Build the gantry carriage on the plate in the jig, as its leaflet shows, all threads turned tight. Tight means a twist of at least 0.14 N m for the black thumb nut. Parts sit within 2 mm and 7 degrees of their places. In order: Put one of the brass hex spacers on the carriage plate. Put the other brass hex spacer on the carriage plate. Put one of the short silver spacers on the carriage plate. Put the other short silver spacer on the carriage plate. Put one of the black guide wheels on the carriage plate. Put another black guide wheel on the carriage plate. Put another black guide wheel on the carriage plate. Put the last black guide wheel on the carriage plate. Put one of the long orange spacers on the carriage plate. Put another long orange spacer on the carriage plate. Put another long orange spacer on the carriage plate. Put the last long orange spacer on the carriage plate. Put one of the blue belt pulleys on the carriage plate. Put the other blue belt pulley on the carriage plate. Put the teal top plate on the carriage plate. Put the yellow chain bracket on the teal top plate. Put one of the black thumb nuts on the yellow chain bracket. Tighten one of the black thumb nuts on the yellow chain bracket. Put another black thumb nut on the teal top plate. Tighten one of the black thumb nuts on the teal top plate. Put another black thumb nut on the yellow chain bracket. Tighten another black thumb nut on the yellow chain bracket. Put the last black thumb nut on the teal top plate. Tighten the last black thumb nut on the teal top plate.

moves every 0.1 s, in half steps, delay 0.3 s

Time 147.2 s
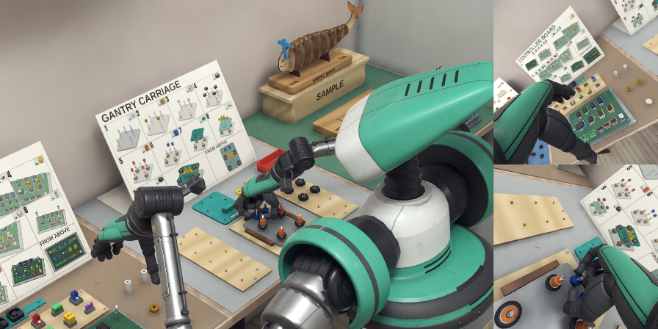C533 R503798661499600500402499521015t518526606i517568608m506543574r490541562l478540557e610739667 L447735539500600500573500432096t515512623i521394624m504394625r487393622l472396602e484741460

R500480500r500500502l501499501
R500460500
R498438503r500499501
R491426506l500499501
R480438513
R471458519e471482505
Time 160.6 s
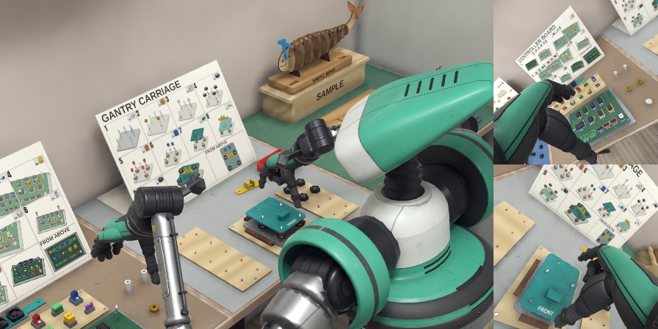C533 R516776656500600500429499570071t515489623i516606624m506543575r490540566l478539560e615731668 L447735539500600500573500432096t515512623i521394624m504394625r487393622l472396602e484741460

R488504530500486500500t500512500i500488500
R487506535500478500500t500512500i500489500
R485508538500468500500t500513500i500488500
R484508540500462500500t500512500i500488500
R484510540499460502500t500510500i500495500
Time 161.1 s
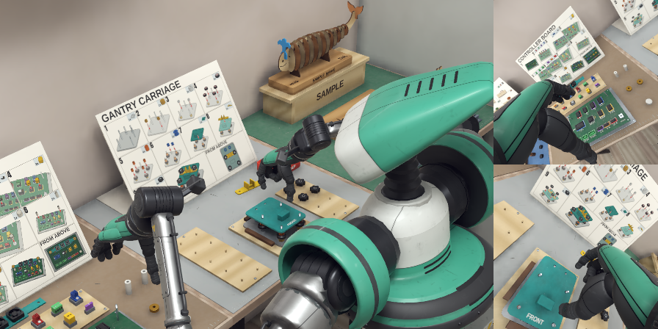C533 R514777661500600500423500564044t515506624i515585625m506543575r490540566l478539560e616732668 L447735539500600500573500432096t515512623i521394624m504394625r487393622l472396602e484741460

R485510541499458502500t500508500i500495500
R487510539502458501500t500501499i500494499m500500499l501500499
R485510538502458501500t500499500i500499500m500500499l501500500
R485512538500458500500t500502500i500498500
R485512538500458500500t501513498i501489498m500500498r500500498l500500498e475504503
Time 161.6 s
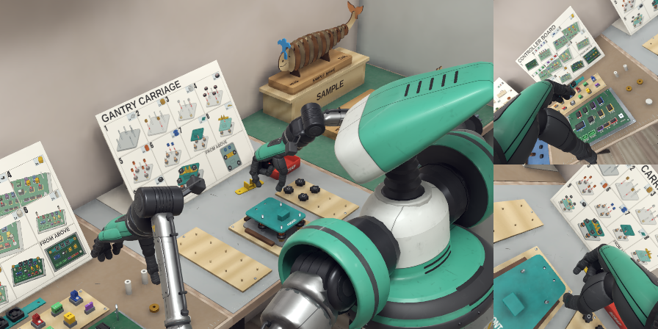C533 R510779672500600500405500532021t515522625i515573625m506543574r490540566l478539560e618732668 L447735539500600500573500432096t515512623i521394624m504394625r487393622l472396602e484741460

R485512538502458501500t500502500i500499500m500500501r500501500l499500500e470506502
R485512538501456503500r500500501l500500501e463508502
R485514538500456500500r500500501l500500501
R485510538502458501500
R485512538502458501500
